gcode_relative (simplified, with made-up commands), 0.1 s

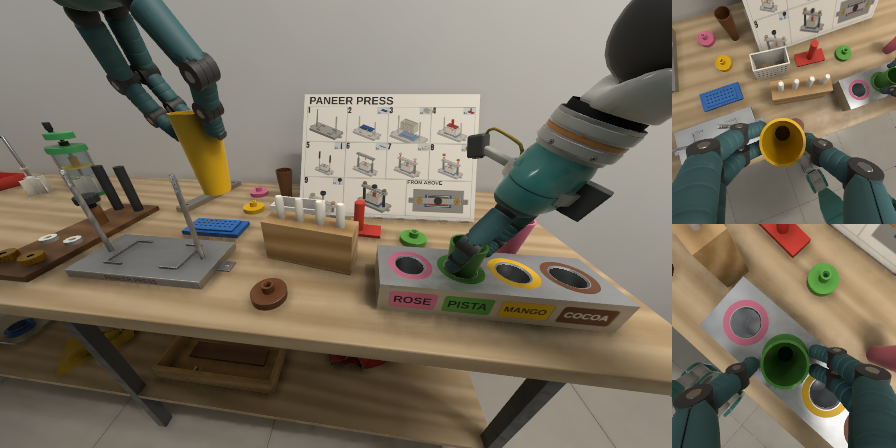R 454 -149 82, 23 21 -95, 67 -74 0, 54, tips 0 -36 145, 12 35 147, -12 34 146. L 432 170 241, 35 -16 -92, -42 -91 -1, 34, tips 0 25 144, 12 -26 146, -12 -25 146. Base. Head 5 30. Camera 198 8 264, 86 8 -50, 9 -100 0

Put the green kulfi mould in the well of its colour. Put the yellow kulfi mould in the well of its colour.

T1 G91 G1 X0.0 Y0.0 Z3.1 A0.0 B0.0 C0.0 S69.0
T1 M100 (index) 0.0 0.9 0.0
T2 G91 G1 X0.0 Y0.0 Z0.0 A0.0 B0.0 C0.0 S18.8
